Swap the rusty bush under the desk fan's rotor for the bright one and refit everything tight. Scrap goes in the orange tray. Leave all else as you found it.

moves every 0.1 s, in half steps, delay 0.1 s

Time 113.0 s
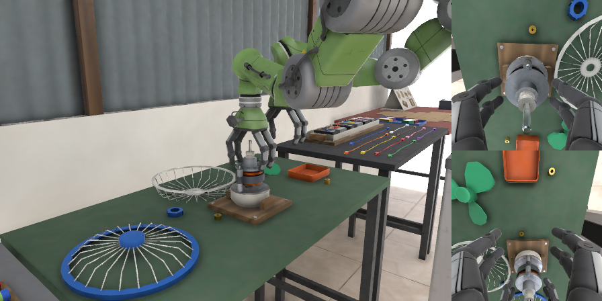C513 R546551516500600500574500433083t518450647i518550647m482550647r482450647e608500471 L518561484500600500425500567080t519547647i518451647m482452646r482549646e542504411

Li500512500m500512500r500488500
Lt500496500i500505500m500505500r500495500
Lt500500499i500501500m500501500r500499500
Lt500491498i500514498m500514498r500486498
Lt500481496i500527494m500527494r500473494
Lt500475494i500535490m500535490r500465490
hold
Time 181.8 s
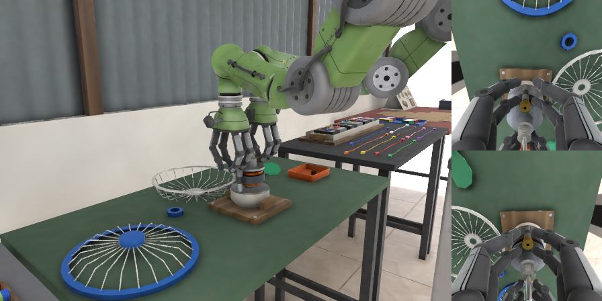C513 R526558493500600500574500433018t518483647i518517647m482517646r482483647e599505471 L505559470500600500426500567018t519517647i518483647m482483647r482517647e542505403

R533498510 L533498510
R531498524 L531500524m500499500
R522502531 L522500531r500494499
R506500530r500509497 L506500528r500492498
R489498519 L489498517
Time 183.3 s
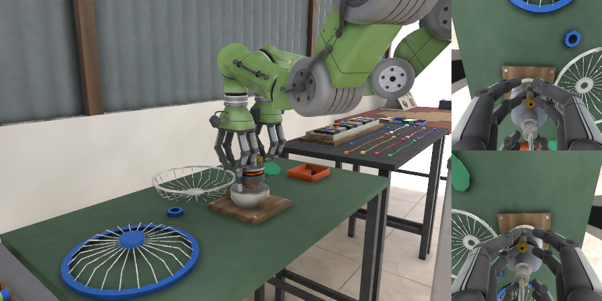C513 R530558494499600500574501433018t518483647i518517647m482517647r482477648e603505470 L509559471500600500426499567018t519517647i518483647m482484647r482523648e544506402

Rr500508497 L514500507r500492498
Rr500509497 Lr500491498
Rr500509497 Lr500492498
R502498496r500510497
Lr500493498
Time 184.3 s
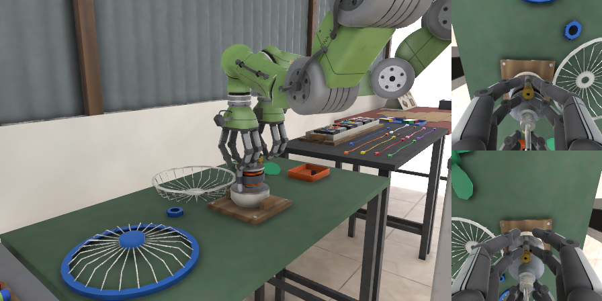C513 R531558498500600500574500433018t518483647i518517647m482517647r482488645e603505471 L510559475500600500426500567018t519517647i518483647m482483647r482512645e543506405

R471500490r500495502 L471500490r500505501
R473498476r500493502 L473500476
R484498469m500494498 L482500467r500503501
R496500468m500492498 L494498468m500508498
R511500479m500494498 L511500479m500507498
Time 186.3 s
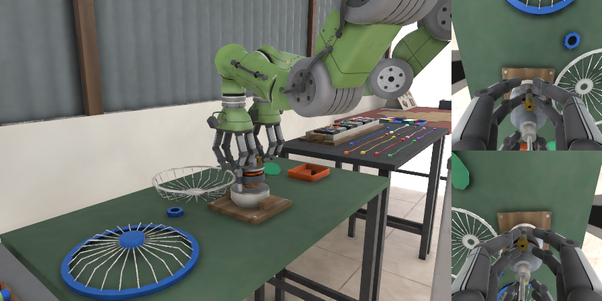C513 R528558492499600500574500433018t518483647i518517647m482516646r482480647e602506471 L507559470500600500426500567018t519517647i518483647m482484646r482519648e544506402

R522502531 L522500529m500499500r500495498
R508502531r500508498 L508500531r500492498
R489500519r500507499 L489498519
R474498504r500502500 L476498504r500499500
R471498486 L471498486r500501500
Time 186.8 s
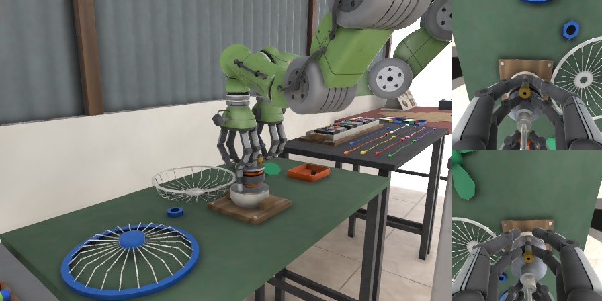C513 R530558499500600500574500433018t518483647i518517647m482517647r482484646e602505472 L509559476500600500426500567018t519517647i518483647m482483647r482516646e542506407

R474498472r500499500 L474500472
R482498467 L482500465m500504499
R496498470m500492498r500499500 L494500468m500508498
R513498479 L511500479
R527500492m500499499 L526498494m500502500
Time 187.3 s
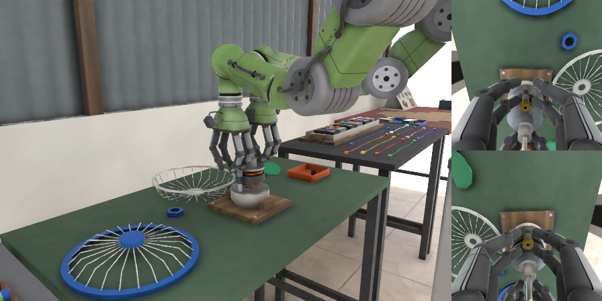C513 R526558493500600500574500433018t518483647i518517647m482517647r482484647e599505471 L505559470500600500426500567018t519517647i518483647m482483647r482517646e543506403

R531500510 L533498512m500499500
R531500524m500501500 L531500524
R522502531 L522500529m500499500r500495499
R508502531r500508498 L508498529r500492498
R489498519 L489498519r500495499
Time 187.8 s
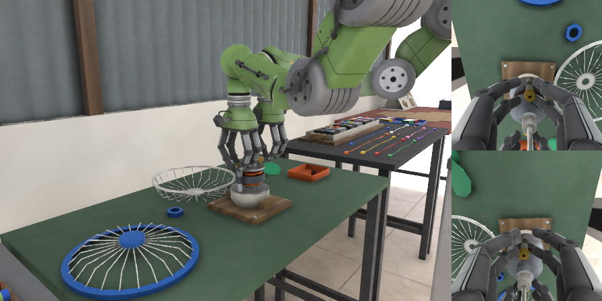C513 R531558497500600500574500433018t518483647i518517647m482517646r482481647e604506471 L511559474500600500426500567018t519517647i518483647m482483646r482519647e543506404

R476498502r500502500 L476500504r500499500
R471500486r500499500 L471500486
R474498474r500499500 L474500472
R482496467m500495499 L482500467m500504499r500501500
R494498468m500492498 L494498470m500507498
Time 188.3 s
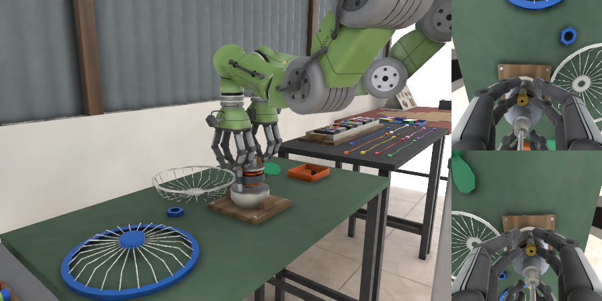C513 R526558496500600500574500433018t518483647i518517647m482523648r482483646e599505472 L506559473500600500426500567018t519517647i518483647m482477648r482516647e542506406

R513500479 L511498479m500507498
R528500494m500499500 L527500492m500502500
R533498512 L533500510
R531498522 L531498522m500499501
R523502518 L525500518m500499500r500495499
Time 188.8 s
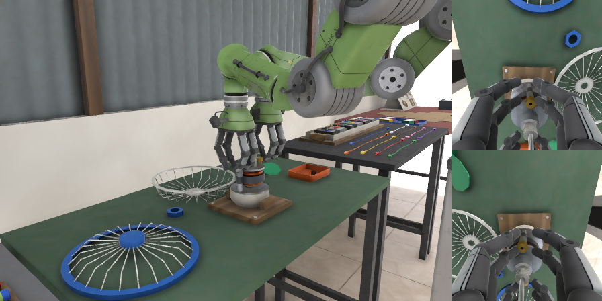C513 R529558494499600500574501433018t518483647i518517647m482516646r482477648e603506471 L509559471500600500426499567018t519517647i518483647m482484647r482523648e544506402

Rr500508498 L514500507r500492498
Rr500509498 Lr500491498
Rr500510498 Lr500492498
R502498498 L500498498r500493498
R499500508r500510497 L499498510r500492498
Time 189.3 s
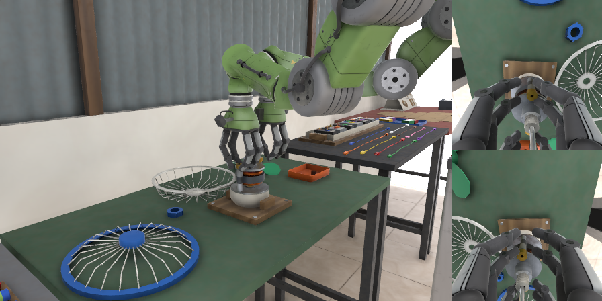C513 R532558496499600500574500433018t518483647i518517647m482517647r482479648e604506470 L511559473500600500426500567018t519517647i518483647m482483647r482519647e544506403

R495500518r500510497 L495498520
R485498515 L485498515r500496499
R476498504r500499500 L476500504r500502500
R473500488r500495501 L473500488r500504501
R475498476 L474500474r500504501
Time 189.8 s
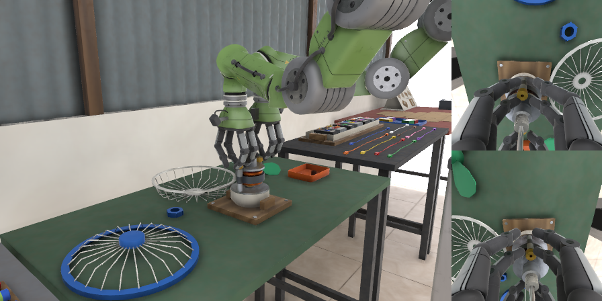C513 R528558499500600500574500433018t518483647i518517647m482520647r482488645e600505472 L508559476501600500426500567018t519517647i518483647m482481647r482514646e542506407

R482498469r500496501 L482500467m500505499
R494498468m500492498r500498501 L494498468m500508498
R511498479 L511498479m500507498
R529498492m500499500 L526498494m500502500
R533500510 L533500510m500499500
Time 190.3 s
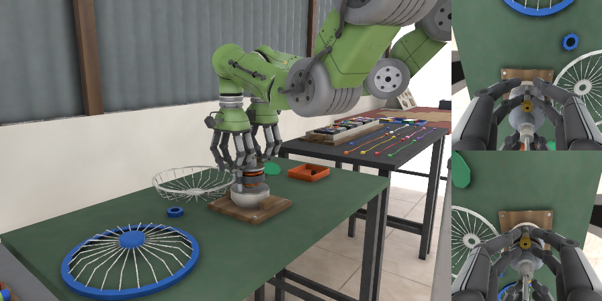C513 R527558492500600500574500433018t518483647i518517647m482516646r482483647e600506471 L506559469500600500426500567018t519517647i518483647m482484646r482516646e543506402

R531500524 L531500524
R522502531r500505499 L522500531m500499500
R508502531r500508498 L508498531r500492498
R489500519r500507498 L489498517r500496499
R476498504r500502499 L476500502r500499500
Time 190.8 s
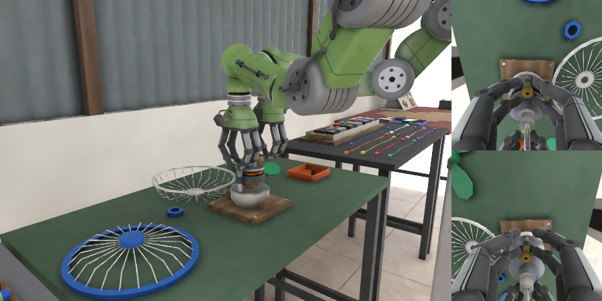C513 R531558499500600500574500433018t518483647i518517647m482516647r482483647e603506471 L510559476500600500426500567018t519517647i518483647m482483646r482517647e543506406

R471498486r500499500 L471500486
R474498472 L474500474
R482498467 L482500467
R494498470m500493498 L494498468m500508499
R511498479m500495498 L511498479m500507499
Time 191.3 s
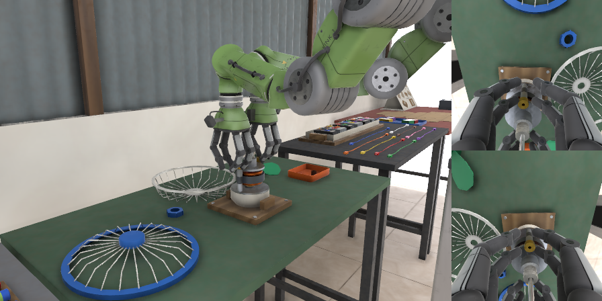C513 R526558494500600500574500433018t518483647i518517647m482519647r482483646e599505472 L505559471500600500426500567018t519517647i518483647m482481647r482517647e542506405

R527498492m500499499 L526498494m500502500
R533500510 L533500510m500499500
R531500524 L531498524
R522502531m500501501r500505499 L522500531
R508502531r500508498 L508500531r500492498
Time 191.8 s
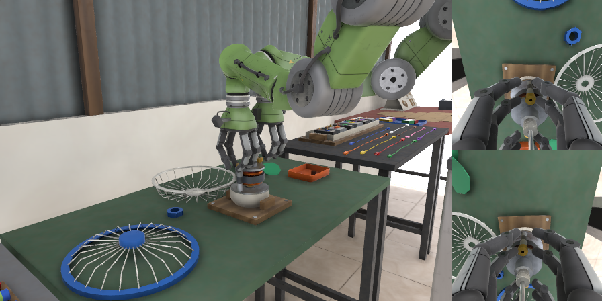C513 R531558495499600500574500433018t518483647i518517647m482517646r482477648e603506470 L510559472500600500426500567018t519517647i518483647m482483647r482522648e543506403

R489498519 L489498517
R476498504r500502500 L476498502r500499500
R471498486r500499500 L471500488
R474498472r500499500 L474500474r500501500
R482498467m500495498 L482500465m500504499
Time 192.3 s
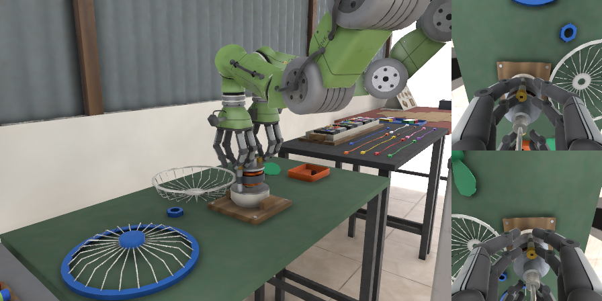C513 R527558498500600500574500433018t518483647i518517647m482523648r482483646e600505472 L507559475501600500426500567018t519517647i518483647m482477648r482516647e541506407

R496498470m500492498 L494500468m500508498
R513500479 L511500479m500507498
R527500492m500499500 L526498494m500502500
R531498510 L533498510
R531498524 L531498524m500499500
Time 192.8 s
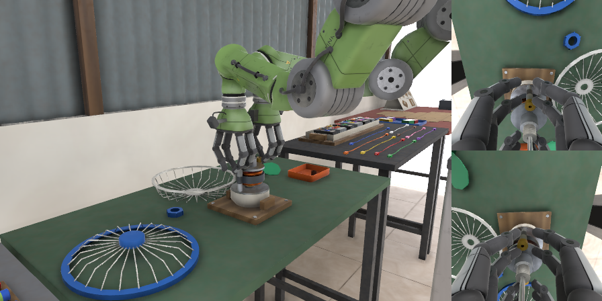C513 R528558492500600500574500433018t518483647i518517647m482516646r482480647e602506471 L508559469500600500426500567018t519517647i518483647m482484646r482520647e544506402

R522502531r500506499 L522500531m500499500
R508502531r500508498 L508500531r500492498
R489500519r500507499 L489498519
R476498504r500501500 L476498504r500499500
R469498486 L471498486
